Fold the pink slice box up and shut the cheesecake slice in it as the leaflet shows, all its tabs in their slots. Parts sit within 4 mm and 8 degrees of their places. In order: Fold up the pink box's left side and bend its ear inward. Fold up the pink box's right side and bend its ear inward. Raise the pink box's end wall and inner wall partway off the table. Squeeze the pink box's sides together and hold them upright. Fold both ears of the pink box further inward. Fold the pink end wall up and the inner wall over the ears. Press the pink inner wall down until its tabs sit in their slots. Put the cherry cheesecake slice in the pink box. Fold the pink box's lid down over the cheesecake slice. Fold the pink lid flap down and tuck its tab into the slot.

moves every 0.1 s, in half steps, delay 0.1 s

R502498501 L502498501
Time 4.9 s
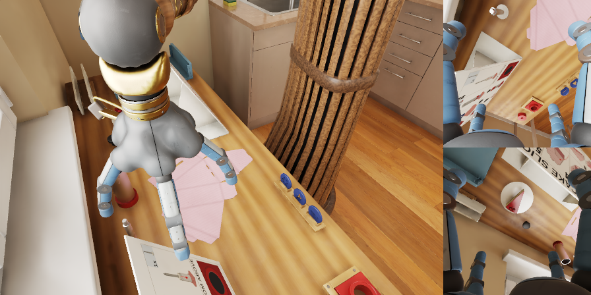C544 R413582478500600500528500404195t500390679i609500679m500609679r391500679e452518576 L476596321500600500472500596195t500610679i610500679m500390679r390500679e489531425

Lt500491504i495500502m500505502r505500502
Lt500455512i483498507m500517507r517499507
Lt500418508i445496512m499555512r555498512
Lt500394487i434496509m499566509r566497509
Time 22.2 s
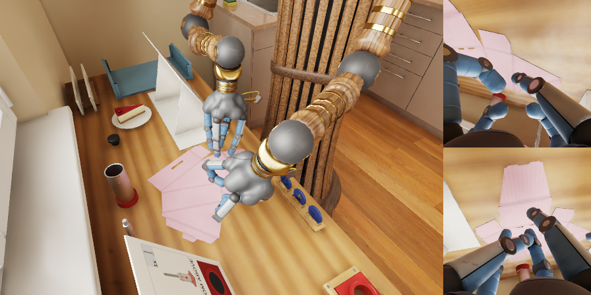C544 R497647406490597478463476410000t500526662i532505689m499534690r468504690e473596519 L499648355456587520576549457015t500500678i534500632m500466632r466500632e597596422

Le520498477
L504500503500500500500e521498478
L505504506e522498478
L508506507502500499500e521498480
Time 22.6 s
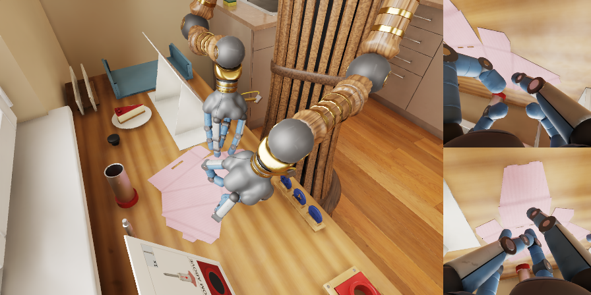C544 R497647406490597478463476410000t500526662i532505689m499534690r468504690e473597519 L499648355456588520576548456015t500500678i534500632m500466632r466500632e602596418

L511508508e520498481
L510508511503500501500e519498484
L510510511504500500500e517498485
L510510511e515498486
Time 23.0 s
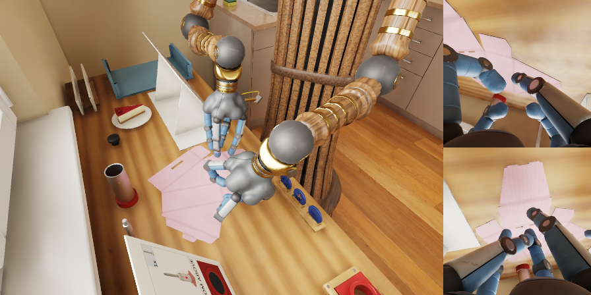C544 R497647406490597478463476410000t500526662i532505689m499534690r468504690e473596519 L501650357456587521576549457015t500500678i534500632m500466632r466500632e606597415

L509508509502500499500e514500488
L509506509502500499500e511498490
L508506507502500499500e506498490
L505504506e503498492
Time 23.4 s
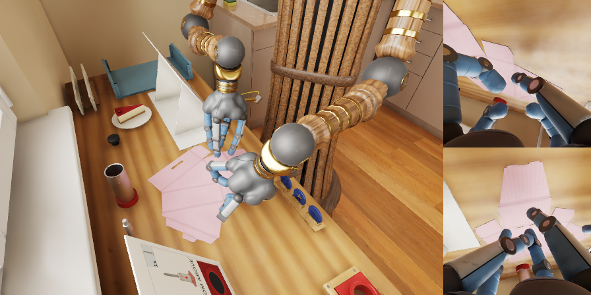C544 R497647406490597478463476410000t500526662i532505689m499534690r468504690e473596519 L502652359457588523577548458015t500500678i534500632m500466632r466500632e609597414

hold
hold
L503498501
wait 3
Le483500506
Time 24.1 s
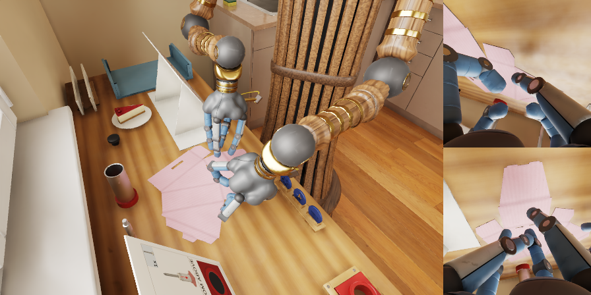C544 R497647406490597478463476410000t500526662i532505689m499534690r468504690e473597519 L503653359457588523577548458015t500500678i534500632m500466632r466500632e610597414

Le475500517
Le473500518
Le475500517
Le474502515
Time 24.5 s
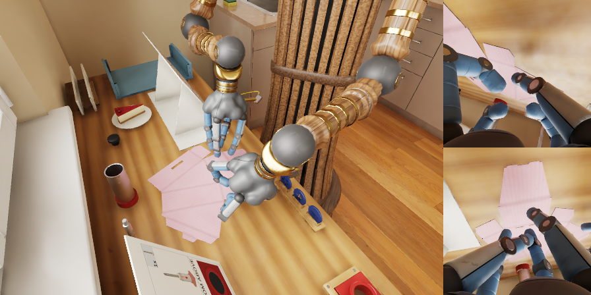C544 R497647406490597478463476410000t500526662i532505689m499534690r468504690e473596519 L503653359457587523577549458015t500500678i534500632m500466632r466500632e605598418

Le476500514
Le475498513
Le475498513
Le469498518
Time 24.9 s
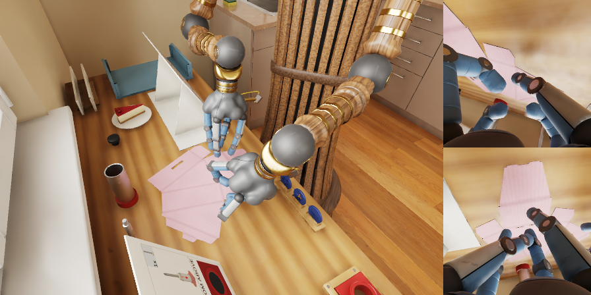C544 R497647406490597478463476410000t500526662i532505689m499534690r468504690e473597519 L503653359457587523577549458015t500500678i534500632m500466632r466500632e601598422

Le471496517
Le473496513
Le472496512
Le472494512
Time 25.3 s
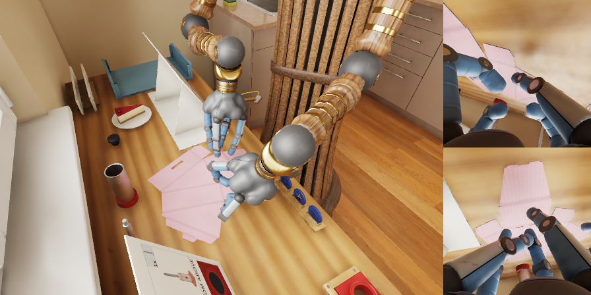C544 R497647406490597478463476410000t500526662i532505689m499534690r468504690e473597519 L503653359457587523577549458015t500500678i534500632m500466632r466500632e596598426

Le472492512
Le471492513
Le471492513
Le469492514
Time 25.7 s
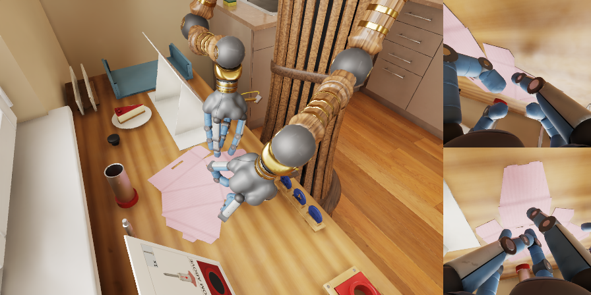C544 R497647406490597478463476410000t500526662i532505689m499534690r468504690e473596519 L503653360457587523577549458015t500500678i534500632m500466632r466500632e591597430

Le466490513
Le466488513
Le457484517
Le459484516
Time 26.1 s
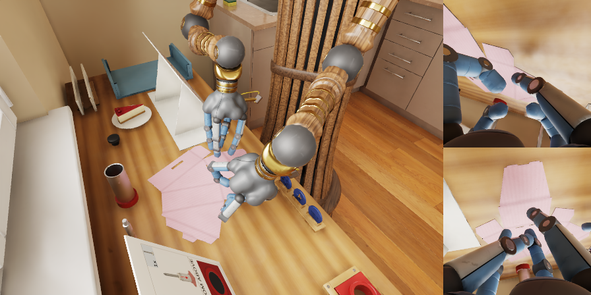C544 R497647406490597478463476410000t500526662i532505689m499534690r468504690e473596519 L503653359457587523577549458015t500500678i534500632m500466632r466500632e584595434

L503498501e462486513
Le462484513
Le459480512
Le459478512
